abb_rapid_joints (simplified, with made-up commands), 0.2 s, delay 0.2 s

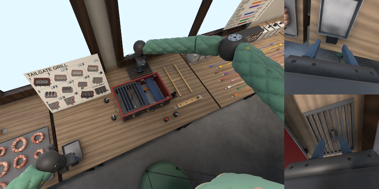R joints 78 22 -105 65 -92 67 -43, 934 -102 75, 0 0 -100, 100 -3 0, 40. L joints 66 83 -104 122 -116 59 47, 486 501 70, 0 0 -100, 3 -100 0, 64. Torso joints 909. Base. Camera 330 186 905, 41 -23 -88, -41 -91 4
T_ROB_R: MoveAbsJ [78.0,21.5,-105.1,64.9,-92.5,67.2,-43.0], v10, fine, tool0;
T_ROB_R: g_MoveTo 40.5;
T_ROB_L: MoveAbsJ [65.7,83.5,-104.4,121.7,-115.9,59.2,47.4], v10, fine, tool0;
T_ROB_L: g_MoveTo 63.8;
Set_torso [909.0];
Set_base [0.0,0.0,0.0];

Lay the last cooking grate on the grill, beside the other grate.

T_ROB_R: MoveAbsJ [75.4,20.6,-105.2,60.7,-92.8,65.3,-46.8], v150, fine, tool0;
